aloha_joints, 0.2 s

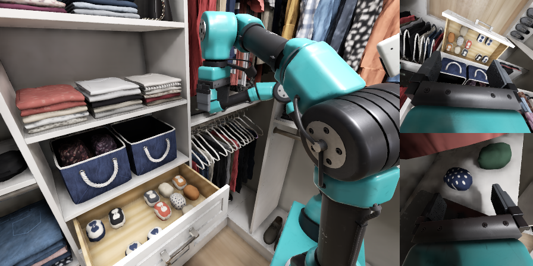R joints -8 34 84 -94 86 -57, 733 -383 1253, 25 -92 -31, -97 -20 -16, 94. L joints -40 7 81 -16 105 37, 417 165 1410, 0 0 -100, 0 100 0, 94. Camera 132 618 1572, 53 -72 -45, -80 -60 0
[-0.697, 0.114, 1.407, -0.276, 1.839, 0.652, 1.00, -0.146, 0.596, 1.474, -1.640, 1.493, -0.987, 1.00]

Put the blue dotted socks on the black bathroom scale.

[-0.697, 0.115, 1.407, -0.276, 1.839, 0.653, 1.00, -0.132, 0.608, 1.423, -1.594, 1.453, -1.084, 1.00]
